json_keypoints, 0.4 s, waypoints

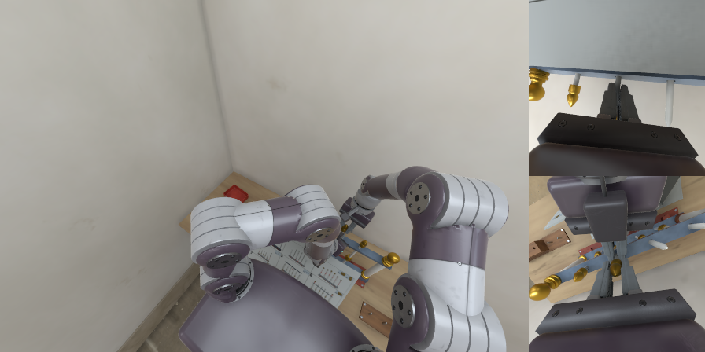R 438 -47 312, -14 3 -99, 22 98 0, 19. L 424 -44 268, 75 -26 -61, 33 94 0, 9. Base. Camera 8 42 972, 55 36 -76, 55 -84 0
{"right": {"points": [455.3, -51.1, 430.5, 433.7, -66.8, 311.9, 442.3, -28.2, 311.8]}, "left": {"points": [333.9, -12.8, 340.6, 429.0, -30.2, 267.9, 419.3, -57.7, 267.8]}, "base": [0.0, 0.0, 0.000]}

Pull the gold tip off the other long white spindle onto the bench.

{"right": {"points": [455.4, -56.8, 460.0, 436.0, -63.1, 341.3, 440.2, -43.3, 341.3]}, "left": {"points": [334.9, -12.8, 337.3, 428.3, -34.2, 264.4, 421.5, -53.6, 264.2]}, "base": [-0.1, -0.1, 0.000]}
